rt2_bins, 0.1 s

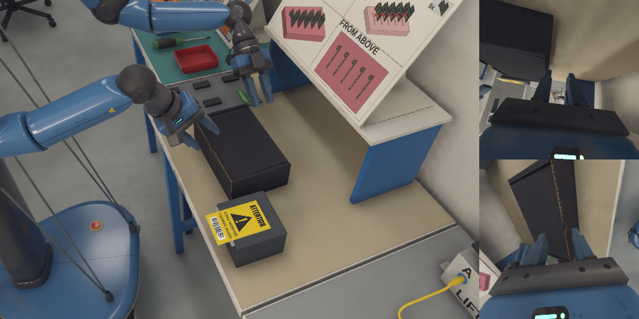R 482 -148 117, 57 16 -81, -78 -21 -59, 48. L 645 -15 102, 22 -67 -71, 95 31 0, 30. Base. Camera 424 -867 794, 14 68 -72, 99 -15 4

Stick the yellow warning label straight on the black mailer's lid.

0 125 111 130 129 125 128 175 122 125 132 129 128 130 254 128 128 128
